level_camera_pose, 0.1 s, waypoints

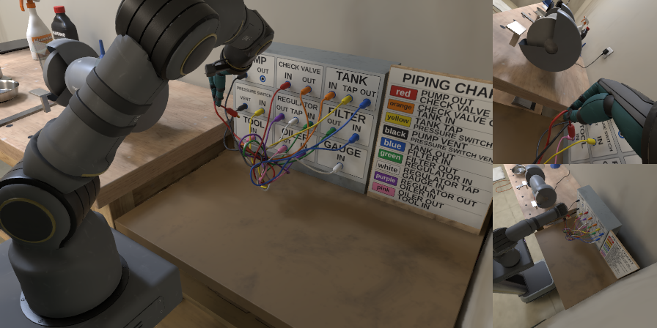R -68 325 834, -9 99 13, -47 -16 87, 0, tips 13 33 106, 14 44 106, 6 38 53. Base. Camera 550, 0 51 86, 100 1 0
R483581459491599513453484587000t500500500i500500500m500500500 B500500500

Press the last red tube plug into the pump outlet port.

R476588453491599510452487587000t501517494i503485495
